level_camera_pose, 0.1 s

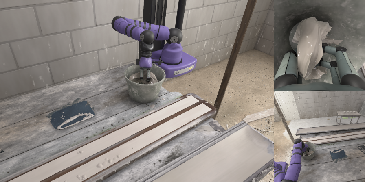R 62 661 974, -2 95 -32, -6 -32 -95, 0, tips 20 -8 132, 18 -10 115, -18 -19 107, -18 -12 131. Camera 752, 2 59 80, 100 -3 0
R515665494498595468494468405000t500500500i500500500m500500500r500500500

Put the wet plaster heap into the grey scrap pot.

R515666494498595470494470405000t499521481i500489500m500498513r500526476
